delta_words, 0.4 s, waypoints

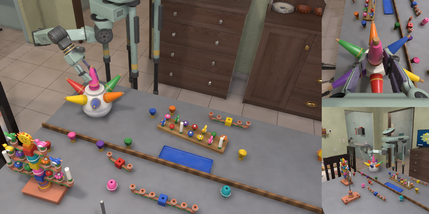R -333 852 1193, 58 77 -26, -40 -1 -91, 40. Base. Camera 1085, 2 66 75, 100 -3 0

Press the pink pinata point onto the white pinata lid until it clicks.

R down 8 tipaway 1 close 4 B500500500
